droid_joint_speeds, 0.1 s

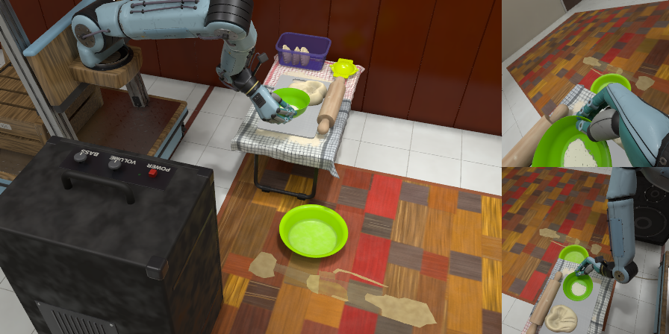R joints 12 69 40 132 31 -81 47, 820 104 340, 64 50 -58, 46 -86 -22, 0, tips 16 39 124, 22 52 126, 4 52 124, -12 47 121, -28 50 110. Torso joints 194. Camera 1102 -1216 1382, -22 69 -69, 96 29 -1

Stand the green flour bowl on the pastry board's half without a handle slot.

[-0.06, 0.19, -0.10, -0.13, -0.11, -0.03, 0.05, 1.00, 0.000, 0.000, 0.000, 0.000, 0.000, 0.000, 0.000, 0.000, 0.000, 0.000, 0.000, 0.000, 0.000, 0.000, 0.000, 0.000]
